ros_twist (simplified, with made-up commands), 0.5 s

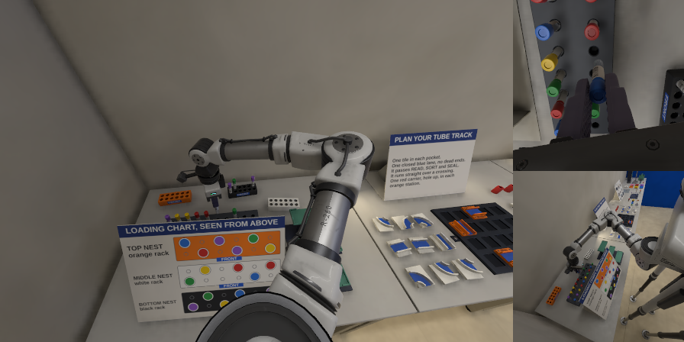R 649 198 937, 0 2 -100, 91 42 0, 15. Base. Camera 253 8 1465, 74 7 -67, 9 -100 0

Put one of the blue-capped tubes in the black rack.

twist: {linear: {x: 0.185, y: -0.079, z: -0.012}, angular: {x: 0.01, y: 0.00, z: -0.15}}
gripper: {position: 0.011}
cmd_vel: {linear: {x: 0.000, y: 0.000}, angular: {z: 0.000}}
